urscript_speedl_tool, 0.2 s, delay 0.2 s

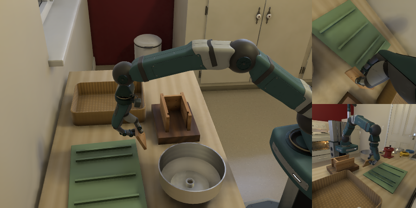R -63 756 887, 57 82 10, -81 58 -13, 4, tips 16 28 125, 19 47 120, 4 47 114. Base. Camera 853, 1 58 82, 100 -1 0

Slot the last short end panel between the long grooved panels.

speedl(in_tool([-0.017, -0.128, -0.045, 0.04, -0.44, -0.63]), a=5)
rq_move(255)
set_thumb([-0.001, 0.007, 0.001])
set_index([0.000, 0.000, 0.000])
set_middle([0.000, 0.000, 0.000])
set_base([0.000, 0.000, 0.00])
